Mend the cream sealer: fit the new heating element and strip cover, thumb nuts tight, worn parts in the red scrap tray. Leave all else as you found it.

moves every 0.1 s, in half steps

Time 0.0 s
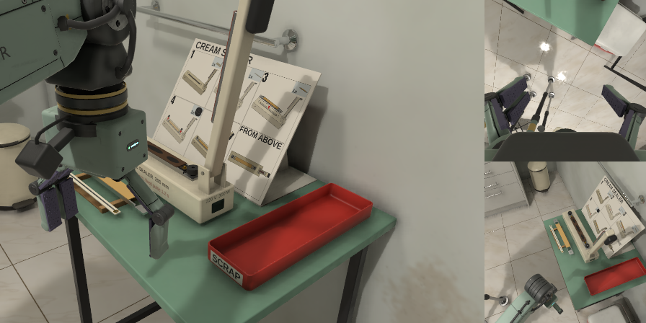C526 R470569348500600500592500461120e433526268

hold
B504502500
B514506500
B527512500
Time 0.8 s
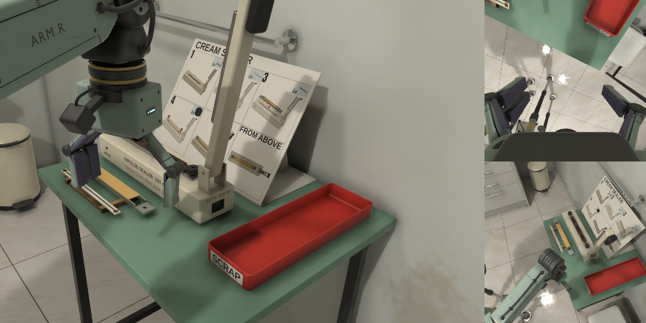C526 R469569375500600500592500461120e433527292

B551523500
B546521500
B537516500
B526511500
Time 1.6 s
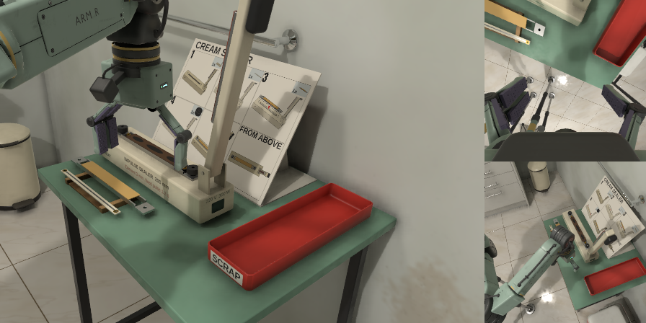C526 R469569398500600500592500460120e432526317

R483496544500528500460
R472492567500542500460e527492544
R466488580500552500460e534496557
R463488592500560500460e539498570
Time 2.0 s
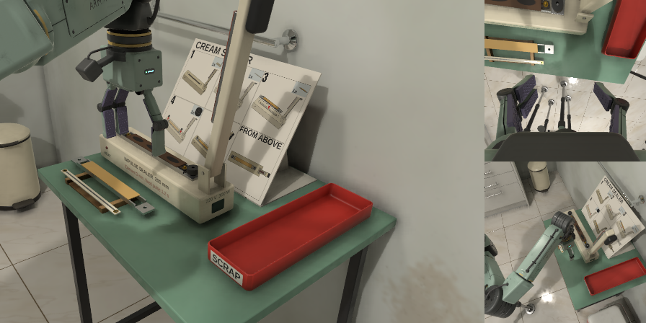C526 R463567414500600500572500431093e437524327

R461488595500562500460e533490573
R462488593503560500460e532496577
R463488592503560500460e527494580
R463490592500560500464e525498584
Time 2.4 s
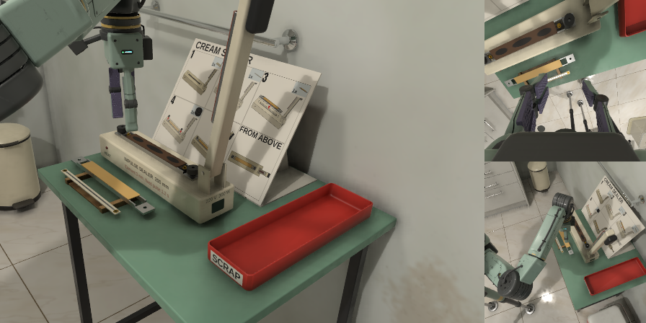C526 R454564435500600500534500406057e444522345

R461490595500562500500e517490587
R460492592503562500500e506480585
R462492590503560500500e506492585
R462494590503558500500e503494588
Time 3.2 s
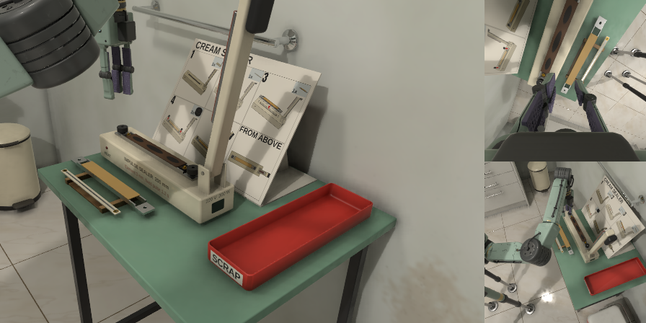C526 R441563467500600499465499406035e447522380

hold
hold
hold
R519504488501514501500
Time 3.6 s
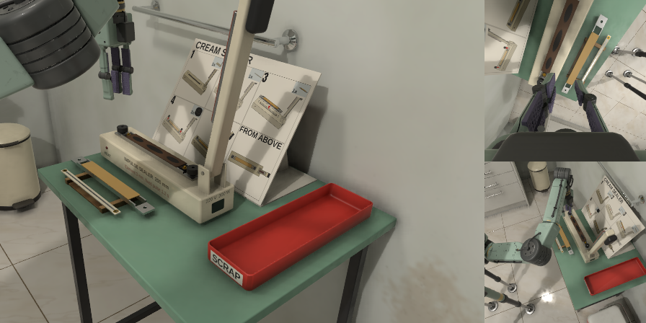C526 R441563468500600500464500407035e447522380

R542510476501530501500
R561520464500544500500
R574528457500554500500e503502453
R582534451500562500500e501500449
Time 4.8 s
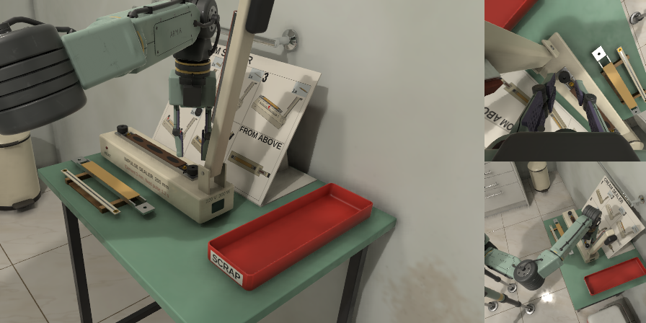C526 R484584442499600500400499493035e450528359

R503504497501502499500
hold
hold
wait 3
R499500501
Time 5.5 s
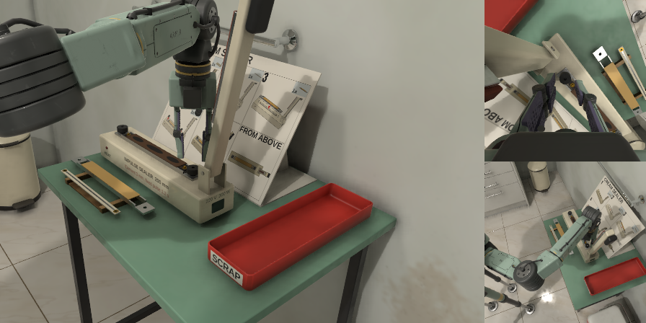C526 R484584442500600501400500493035e450529358

hold
hold
hold
R500502500500506500500
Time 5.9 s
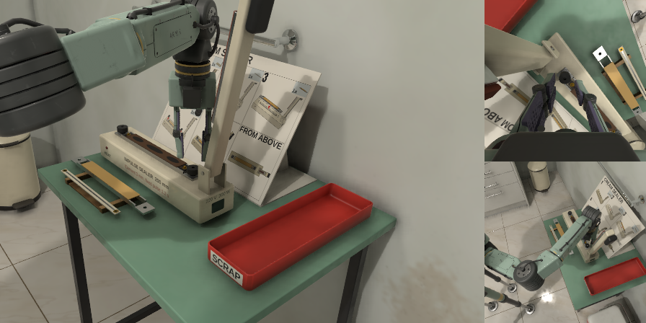C526 R484584442500600501400500493035e450529358

R500506500500510500500
R500508500500514500500
R501512499500516500500
R501520499500512500500
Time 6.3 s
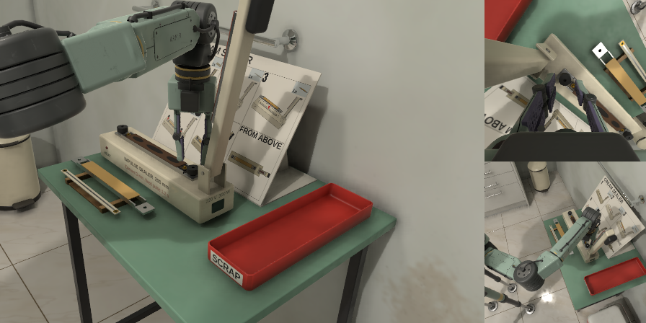C526 R484586442500600501400500504035e450529358

R500526500
R500526500500502500500
R500520500500502500478
R500512500500504500500
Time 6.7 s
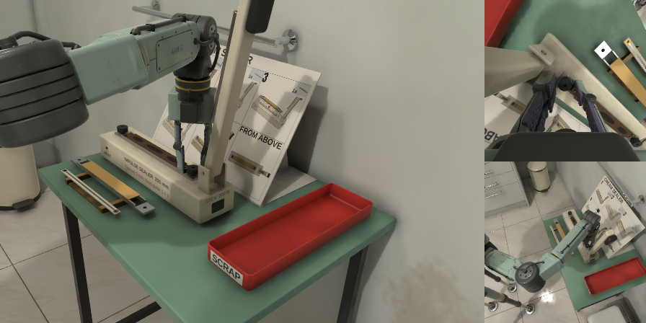C526 R484591442500600501400500506032e451531357

R500504500500500500500
R500500500500464500500e500500500
R500500500500424500500
R500500500500404500500
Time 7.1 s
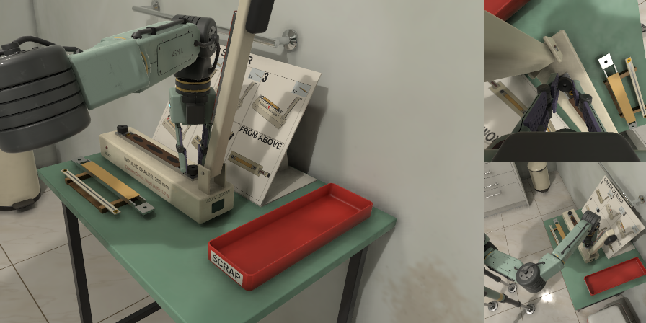C526 R484592442499600500405500470023e451533357

R500498500500402500500e504516498
R500498500500400500500
R500500500500400500500e503514497
R500498500501400499500
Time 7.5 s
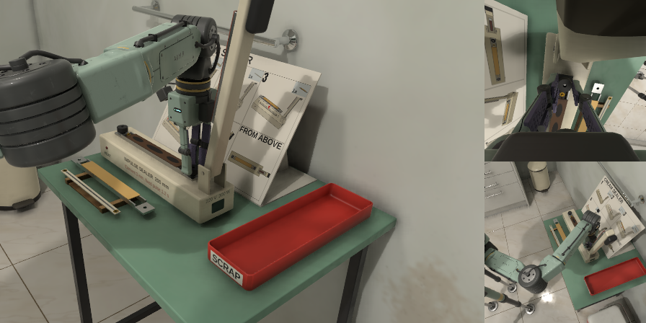C526 R484592442500600500451500413023e452536357

R500498500501400499500e504514501
R500498500500400500500
R500498500500398500500e503512500
R500498500500398500500
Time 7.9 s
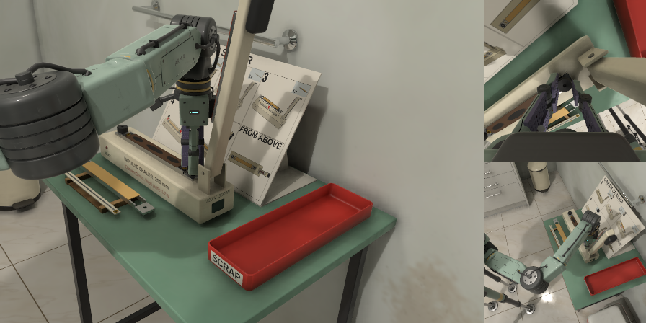C526 R484592442500600500524500403023e453540357

R500498500500400500500e501510499
R500498500500400500500
R500498500500400500500e503512503
R500498500500400500500
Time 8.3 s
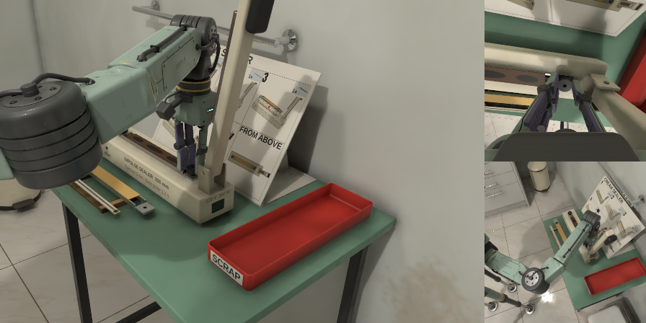C526 R484592442500600500579500438023e453543358

R500498500500402500500e500506497
R499498501500402500500
R499498501500406500512
R500498500500438500500e501506501
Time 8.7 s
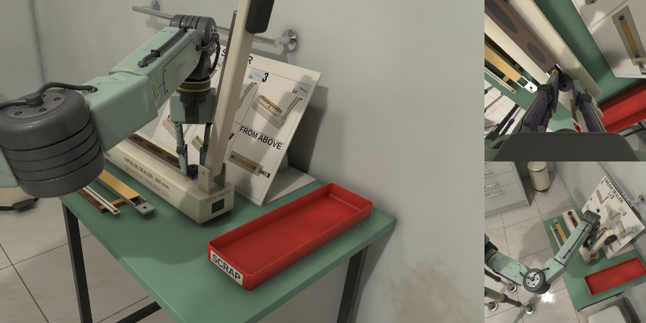C526 R484592442500600500600500507023e454545358

R499500499500480500500
R499502499501538501500
R500502500501586501500e499490499
R500500500500606500500
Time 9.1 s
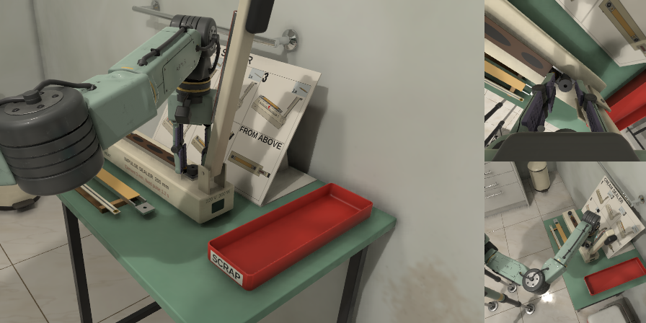C526 R484592442500600500597500475035e454544357

R501498499500612500500e497482500
R500500500500610500500
R500500500499610501500
R500500500500610500500e497486500
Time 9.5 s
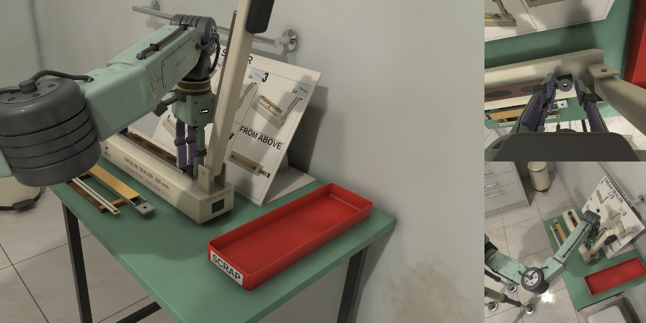C526 R484592442500600500547500412035e453542358

R500500500500610500500
R499498499500610500500e496484496
R500500500500610500500
R500500500500612500500e496480502
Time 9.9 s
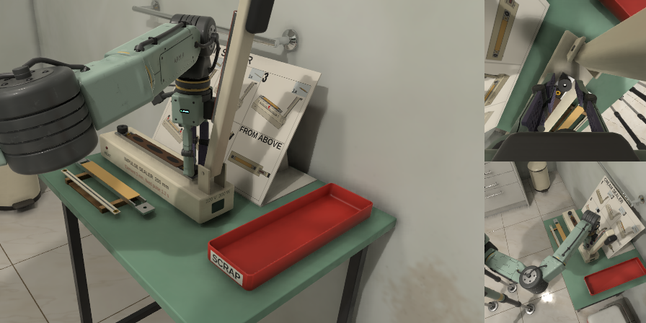C526 R484592442500600500466500406035e453538357

R499500501501610501500
R500500500500612500500e494480497
R500500500500608500500
R499500501500610500500e493478499
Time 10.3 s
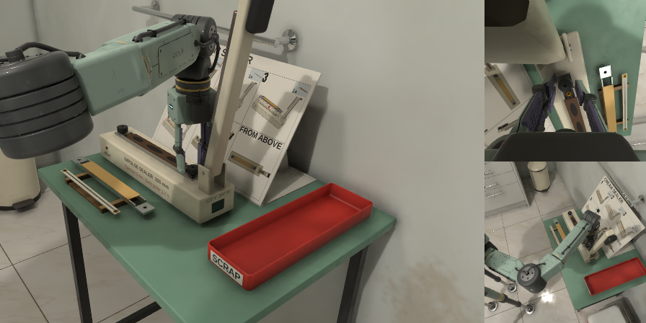C526 R484592442500600500407500463035e452534357

R500500500500602500478
R500498500500570500500
R500500500500522500500
R500500500500462500500e500504497
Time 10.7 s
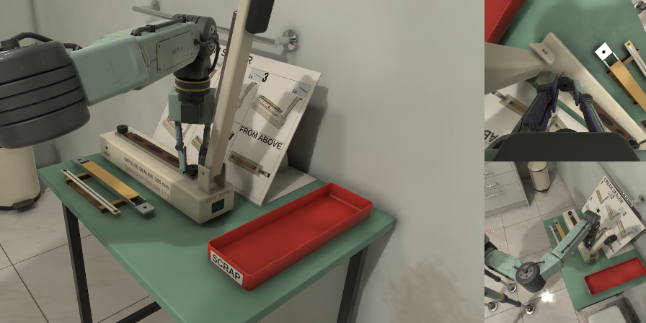C526 R484591442500600500400500502025e451532358

R500500500500414500500
R500500500500392500500e506518500
R500500500500388500500
R500500500501392501500e504518496
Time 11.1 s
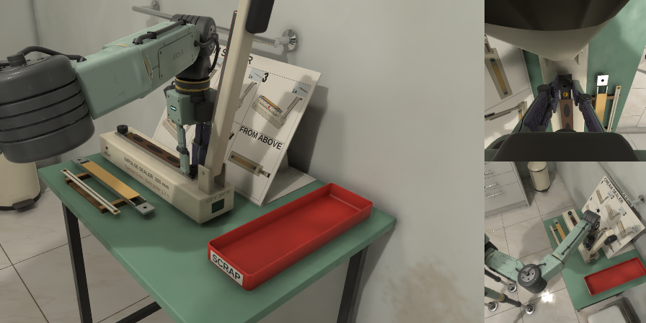C526 R484592442500600500424500435023e452535357

R500500500501390501500
R500500500500390500500e504516501
R500500500500388500500
R500500500500388500500e503514500
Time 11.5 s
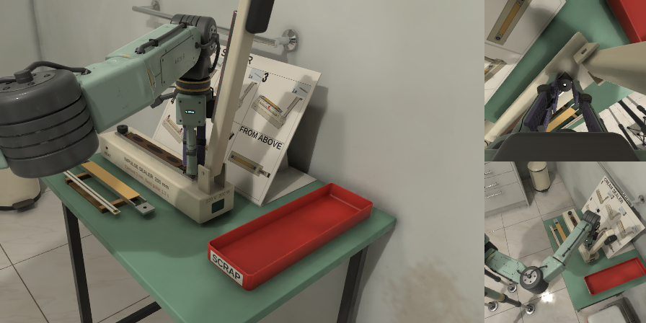C526 R484591442500600500508500400023e453539357

R500500500500390500500
R500500500500390500500e503514500
R500500500500390500500
R500500500500390500500e503512503
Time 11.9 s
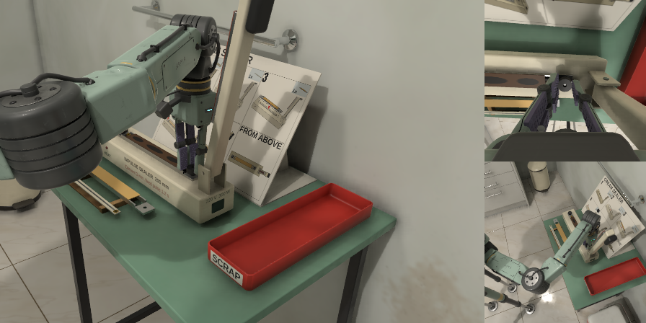C526 R484591442500600500580500440023e454543358

R500500500500390500500
R500500500500392500500e501508501
R499500501500398500512
R500500500500436500500
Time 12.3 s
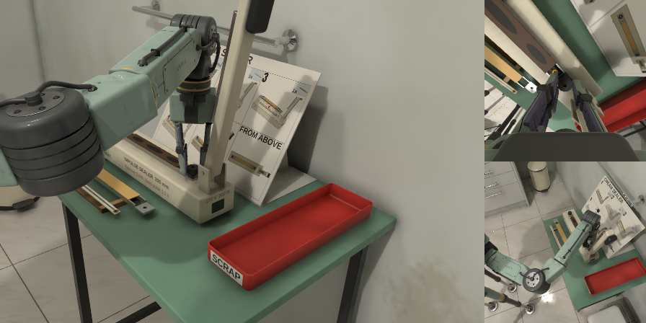C526 R484591442500600500599500511027e454545358

hold
R500500500
R500500500500500500500
hold
hold
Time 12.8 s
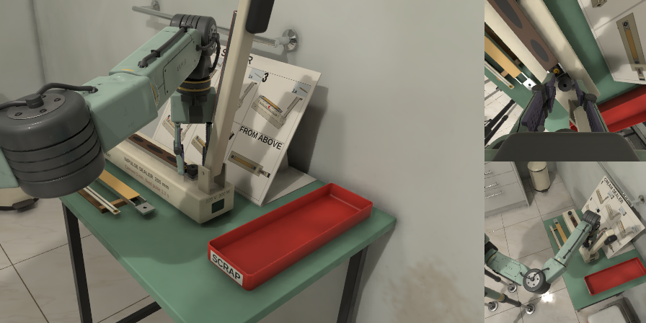C526 R484591442500600500599500515035e454545358

R500500500500542500500e499492499
R500500500500584500500
R500500500500602500500e497486497
R500500500500610500500
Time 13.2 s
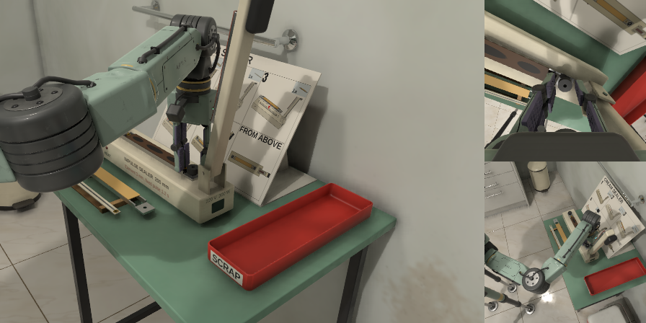C526 R484591442500600500590500456035e454544358

R499498499500612500500e497486497
R499500499500610500500
R500500500500612500500e497488497
R500500500500612500500e496484496
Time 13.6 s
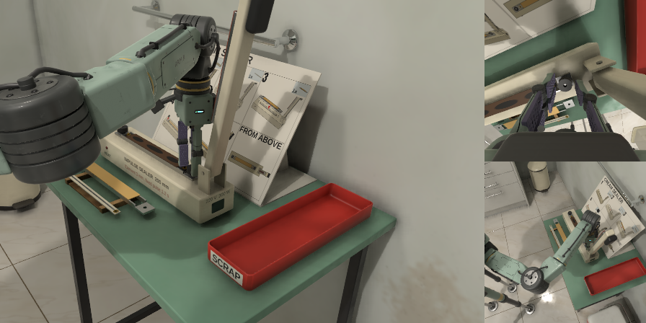C526 R484591442500600500527500404035e453541357

R500500500500610500500
R500500500500610500500e496484499
R500500500500608500500
R500498500500612500500e494480497
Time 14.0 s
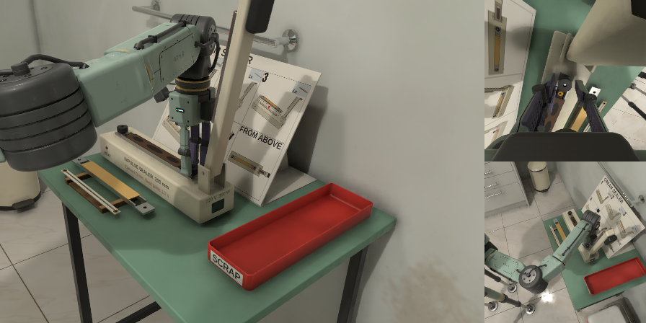C526 R484591442500600500446500416035e452538357

R500500500501608501500
R500500500500608500500e494480500
R499500501500610500500
R499498501500602500478e494480500
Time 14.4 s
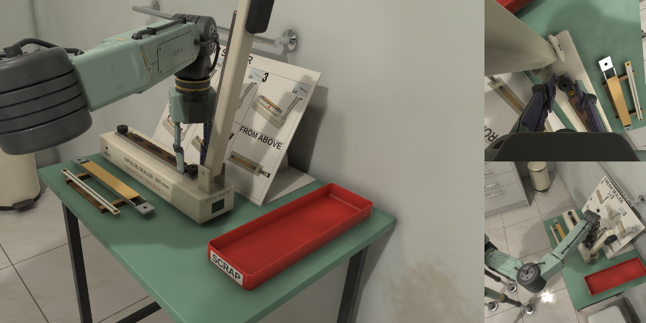C526 R483591442500600500402500482035e451533358

R500500500500570500500
R501500499500524500500
R500500500500462500500
R500500500500414500500e503514497
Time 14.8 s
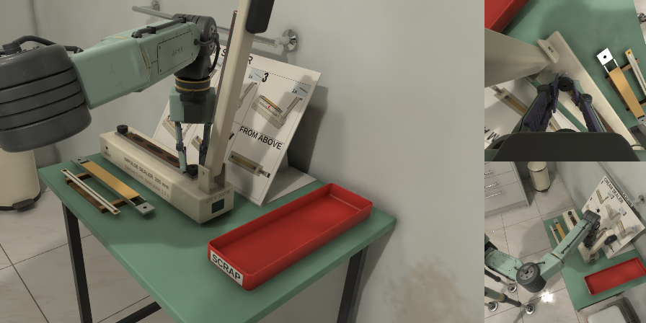C526 R484591442500600500401500490024e451533358

R500500500500394500500
R500500500500388500500e504520496
R500500500500390500500
R500500500501392501500e504516498
